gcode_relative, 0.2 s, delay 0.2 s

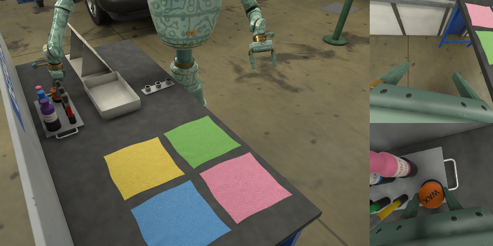R 208 -732 72, 8 -20 -98, -95 -31 -1, 57. L 382 328 158, 64 0 -77, 0 -100 0, 110. Base. Camera 1547 -421 885, -73 20 -65, 26 96 0

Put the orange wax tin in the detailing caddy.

T1 G91 G1 X-0.4 Y0.8 Z-1.4 A0.0 B0.0 C0.0 S51.2
